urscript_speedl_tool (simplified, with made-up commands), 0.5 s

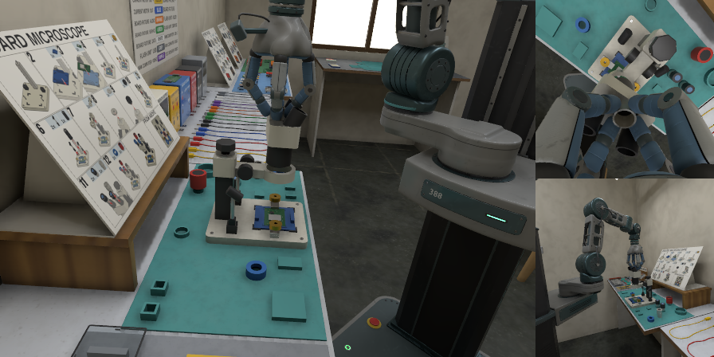R 31 179 670, 0 100 1, 9 -1 100, 20, tips 0 -20 156, 19 0 157, 0 20 157, -20 0 157. Base. Camera 1215, 3 43 90, 100 -7 0

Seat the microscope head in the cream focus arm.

speedl(in_tool([0.001, -0.006, 0.014, -0.02, -0.04, 0.11]), a=5)
rq_move(247)
set_thumb([0.000, 0.000, 0.000])
set_index([0.000, 0.000, 0.000])
set_middle([0.000, 0.000, 0.000])
set_ring([0.000, 0.000, 0.000])
set_base([0.000, 0.000, 0.000])
